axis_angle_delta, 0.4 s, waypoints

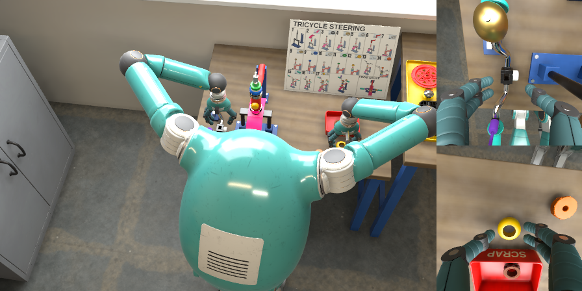R 450 -250 29, 0 0 -100, -28 96 0, 48, tips 0 -33 146, 12 32 147, -12 32 147. L 398 225 83, 0 0 -100, 13 -99 0, 53, tips 0 36 146, 12 -35 147, -12 -34 147. Base. Camera -630 -194 1704, 48 21 -85, 29 -95 -7

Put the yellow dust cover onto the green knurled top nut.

right position: 0.0 -0.1 -1.3; rotation: 0.04 0.06 -1.00 0.5; gripper: 3.6; thumb: 0.0 0.5 0.0; index: 0.0 -0.7 0.0; middle: 0.0 -0.5 0.0
left position: 0.0 0.0 0.0; gripper: 5.3; thumb: 0.0 0.0 0.0; index: 0.0 0.0 0.0; middle: 0.0 0.0 0.0
base: 0.0 0.0 0.0
